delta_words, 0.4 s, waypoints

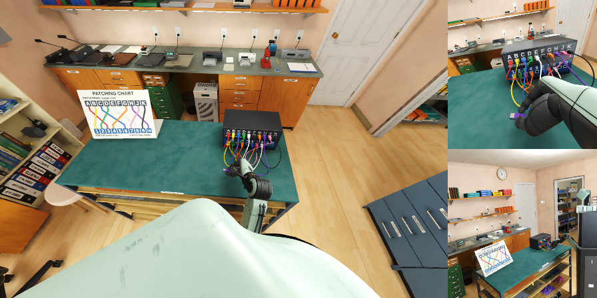R 27 668 382, -62 75 24, 46 10 88, 0, tips 19 43 148, 22 70 150, 9 54 76, -14 51 67. Base. Head 59 52. Camera 1606, 0 79 62, 100 0 0

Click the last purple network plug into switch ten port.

R right 108 up 15 near 14 cw 26 close 1t501511497i502489497m500500500r500500500 B500500500
